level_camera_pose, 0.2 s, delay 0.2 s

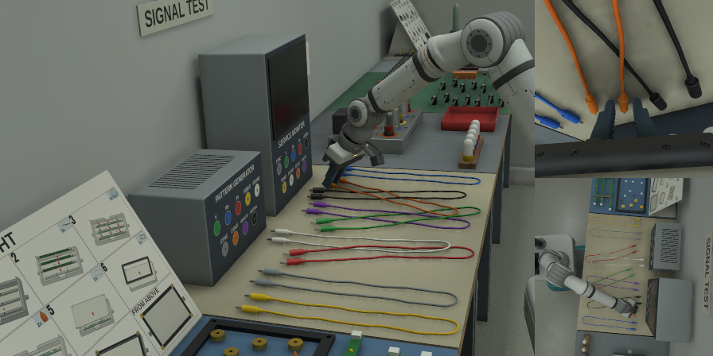R 119 613 1707, -37 86 34, -67 0 -74, 23. Camera 631, -2 33 94, 100 7 0
R530653677463586534433500426023

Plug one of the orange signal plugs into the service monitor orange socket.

R530654677463586534433500426000
